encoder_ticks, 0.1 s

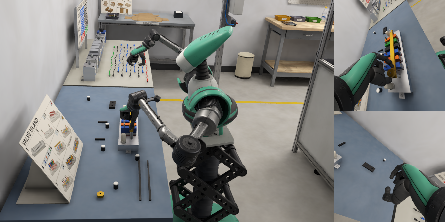R joints 116 105 -72 123 94 -86 19, 380 -419 224, 0 2 -100, 100 0 0, 16, tips 17 25 106, 17 68 108, 7 44 74, -10 40 66, -21 39 59. L joints 71 64 -48 127 97 -73 -12, 402 120 111, 1 -1 -100, -33 94 -1, 11, tips 3 -30 125, 28 -67 125, 7 -45 69, -10 -42 62, -21 -41 56. Torso joints 213. Base. Camera 421 1564 897, -11 -89 -44, -99 9 7
3372,3246,1228,3445,3119,1073,2261,16,17,25,106,17,68,108,7,44,74,-10,40,66,-21,39,59,2852,2775,1501,3498,3150,1217,1915,11,3,-30,125,28,-67,125,7,-45,69,-10,-42,62,-21,-41,56,213,0,0,2048

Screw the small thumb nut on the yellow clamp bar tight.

3372,3246,1228,3445,3119,1073,2261,16,17,25,106,17,68,108,7,44,73,-10,40,66,-21,39,59,2851,2775,1501,3498,3151,1217,1915,17,17,-26,125,14,-70,125,7,-45,68,-10,-42,62,-21,-41,56,213,0,0,2048
